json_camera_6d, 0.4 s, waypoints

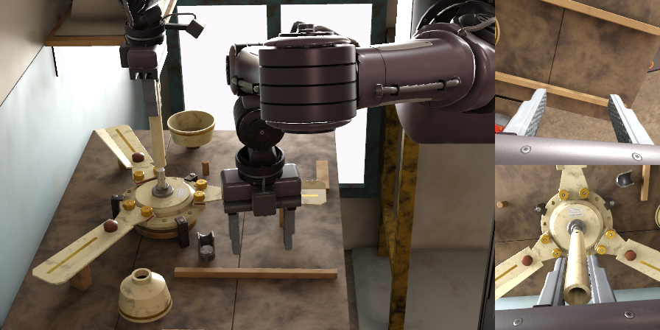R -162 -103 1414, 4 86 51, -5 51 -86, 22. L 22 116 1225, 3 86 51, 99 -9 9, 67. Base. Camera 861, -3 -86 -50
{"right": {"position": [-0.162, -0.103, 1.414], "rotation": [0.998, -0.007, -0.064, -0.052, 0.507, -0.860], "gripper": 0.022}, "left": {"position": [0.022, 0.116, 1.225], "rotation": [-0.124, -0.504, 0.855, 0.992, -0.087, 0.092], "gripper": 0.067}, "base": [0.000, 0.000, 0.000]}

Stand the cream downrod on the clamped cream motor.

{"right": {"position": [-0.162, -0.100, 1.416], "rotation": [0.998, -0.003, -0.062, -0.052, 0.504, -0.862], "gripper": 0.010}, "left": {"position": [0.022, 0.116, 1.225], "rotation": [-0.124, -0.504, 0.855, 0.992, -0.087, 0.092], "gripper": 0.067}, "base": [0.000, 0.000, 0.000]}
